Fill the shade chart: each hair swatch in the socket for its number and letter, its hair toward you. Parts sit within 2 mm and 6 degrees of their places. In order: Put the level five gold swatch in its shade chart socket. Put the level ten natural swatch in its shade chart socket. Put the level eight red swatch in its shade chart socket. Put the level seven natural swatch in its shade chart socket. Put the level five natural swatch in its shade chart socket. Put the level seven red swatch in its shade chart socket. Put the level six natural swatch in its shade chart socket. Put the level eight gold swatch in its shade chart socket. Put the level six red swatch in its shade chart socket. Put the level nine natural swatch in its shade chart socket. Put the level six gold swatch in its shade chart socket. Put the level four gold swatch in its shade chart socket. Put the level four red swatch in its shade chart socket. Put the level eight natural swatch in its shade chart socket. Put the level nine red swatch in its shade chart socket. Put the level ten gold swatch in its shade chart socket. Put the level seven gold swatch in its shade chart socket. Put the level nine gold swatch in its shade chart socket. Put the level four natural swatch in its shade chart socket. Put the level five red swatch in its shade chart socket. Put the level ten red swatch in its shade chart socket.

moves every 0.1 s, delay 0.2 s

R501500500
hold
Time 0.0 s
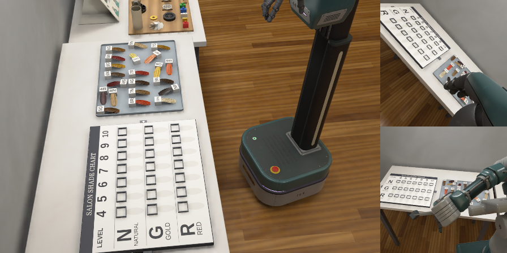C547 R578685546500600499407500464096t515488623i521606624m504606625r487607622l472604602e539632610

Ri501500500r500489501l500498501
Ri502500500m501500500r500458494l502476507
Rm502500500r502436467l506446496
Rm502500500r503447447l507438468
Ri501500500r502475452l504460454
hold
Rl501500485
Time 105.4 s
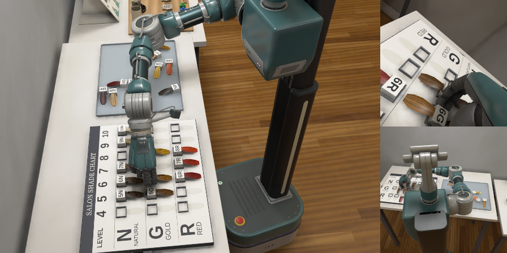C547 R472757441500600499510499401025t515527624i524567625m506567625r490543556l478542551e468704548

R501499499t500499500
Ri499500500
Ri500499500
hold
R501497500
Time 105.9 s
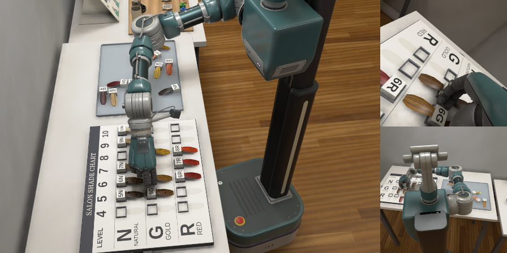C547 R472756441500600499510499401029t515525624i524569625m506570625r490543556l478542551e468704547

R501491500
R501483503t500497500i500502500m500502500r500498502l500499502
R498477514i500503500r500497504l501497503
R495477527r500498507l501498505e491486527
R491484543r500500505l500499503e490489541
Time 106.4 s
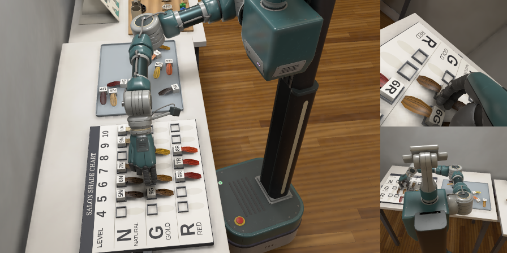C547 R472753441500600499510499401030t515525624i524569625m506571625r490543556l478542551e468702548

R489492552r500500503l500500502
R488497557r500500502l500500502
R488499557r500500502
R489500557r500500502
R489501556r500500502l500500502e507499554
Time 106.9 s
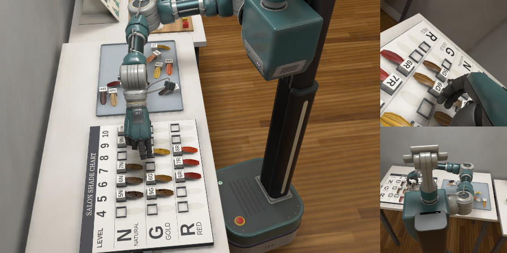C547 R467746463500600499510499400034t515522624i524571625m506572625r490541563l478539556e464698569

R489500555501501500500e510496553
R488499555r500499501e513496550
R488499556l501500501e517498551
R488500556e520498549
R489500556e523498547
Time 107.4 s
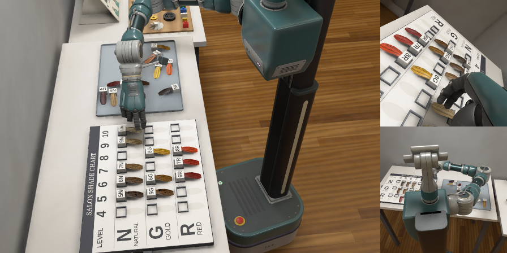C547 R460746492499600499509499400034t515522624i524571625m506572625r490541566l478539559e468697597

R489500556e525497544
R488500556e527496542
R488500556e527495537
R488499556
R488499555500500500500
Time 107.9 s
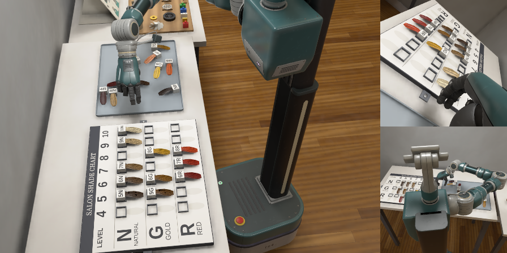C547 R454746521499600499509499400034t515522624i524571625m506572625r490540566l479539559e481696621

R489500554
R491503548
R494509534
R497512519
R499508507
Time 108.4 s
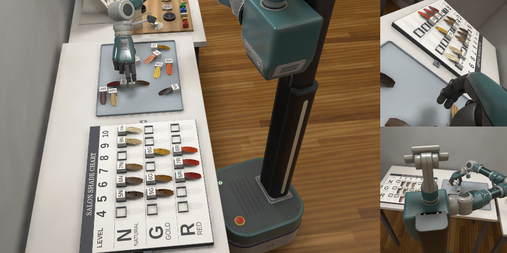C547 R448747549499600499509499400034t515522624i524571625m506572625r490540566l479539559e495693636

hold
R501500499
hold
hold
R501508499
R501516499500501500500
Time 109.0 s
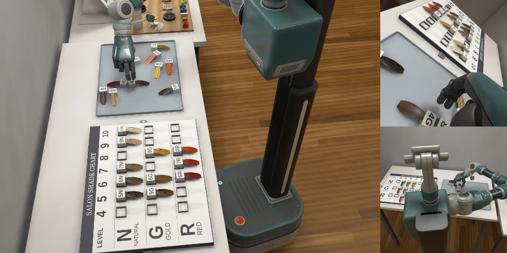C547 R447750554499600499509499400034t515522624i524571625m506572625r490540566l479539559e497694638

R502522499
R502520499t500503500i500499500m500497500
R502514499t500505500i500496500m500495500
R501508499m500495500
R501503499t500504500m500495500
